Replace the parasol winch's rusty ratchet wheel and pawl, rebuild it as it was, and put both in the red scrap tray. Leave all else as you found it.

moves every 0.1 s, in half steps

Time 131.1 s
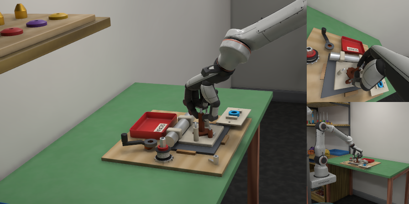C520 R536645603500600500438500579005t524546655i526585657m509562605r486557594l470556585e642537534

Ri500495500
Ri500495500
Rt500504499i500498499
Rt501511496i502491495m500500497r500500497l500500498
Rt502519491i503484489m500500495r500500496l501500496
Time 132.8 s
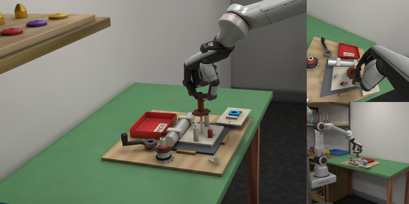C520 R536627603500600500439500579002t525549655i526581657m509564589r486560580l469559573e648537531

R485454514
R457478541
R434508560
R428526566500500500500
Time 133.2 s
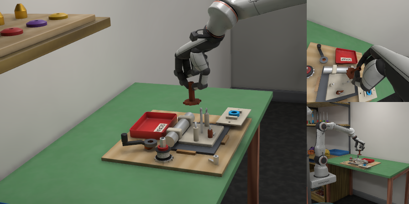C520 R527621610500600500438500579002t525549654i526581657m509564589r486560580l469559573e639538536

R428528566
R429526565503500503500
R429530565
R431536563503500503500
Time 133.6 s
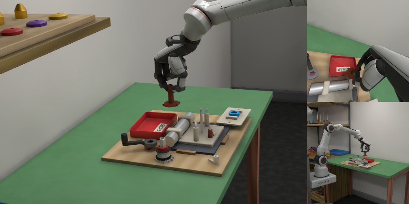C520 R511627625501600500438500579002t525549654i526581657m509564589r486560580l469559573e621543548

R439544559
R445556553503500503500
R457566540505500504500
R477568522
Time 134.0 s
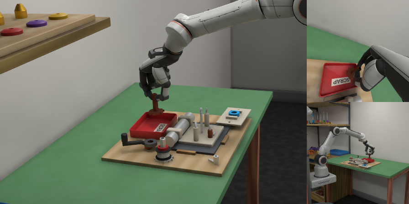C520 R499639636501600501438499578002t525549654i526581657m509564589r486560580l469559573e607551558

R491554510
R499540504
R502520501
R504508499
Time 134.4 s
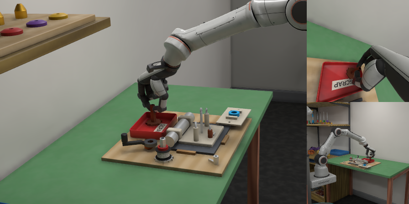C520 R497648638500600502438498578002t525549654i526581657m509564589r486560580l469559573e604553559

R504502499
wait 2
Rt501512495i502488494
Rt500500501i500499500
Rt500499500i500501500
Rt500498500i500502500
